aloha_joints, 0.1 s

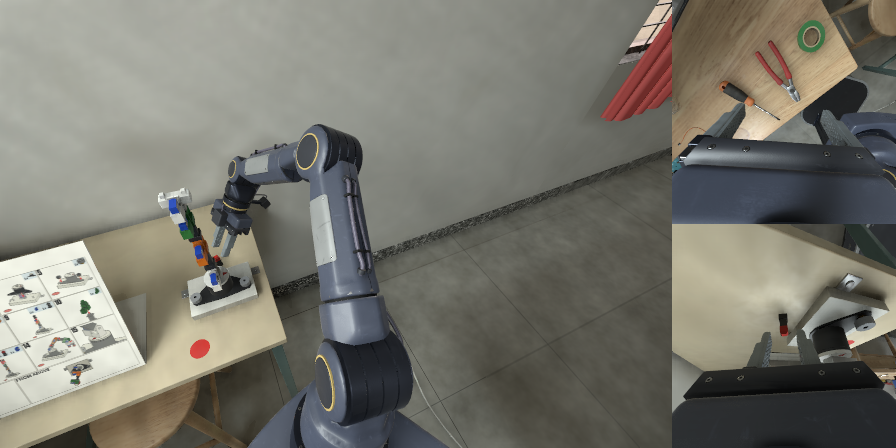R joints 37 50 19 70 1 62 75, 558 -320 58, 11 57 -82, -98 19 0, 36. L joints -28 -34 -51 112 -45 85 -7, 191 470 234, 0 0 -100, 17 -99 0, 110. Torso joints 422. Base. Camera 15 -66 715, 37 -56 -74, -83 -56 0
[-0.496, -0.602, -0.882, 1.962, -0.785, 1.488, -0.121, 1.00, 0.642, 0.874, 0.335, 1.224, 0.026, 1.073, 1.306, 0.33, 0.422, 0.000, 0.000, 0.000]

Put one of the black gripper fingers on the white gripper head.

[-0.496, -0.602, -0.882, 1.962, -0.785, 1.488, -0.120, 1.00, 0.621, 0.913, 0.328, 1.223, 0.010, 1.045, 1.289, 0.33, 0.422, 0.000, 0.000, -0.001]
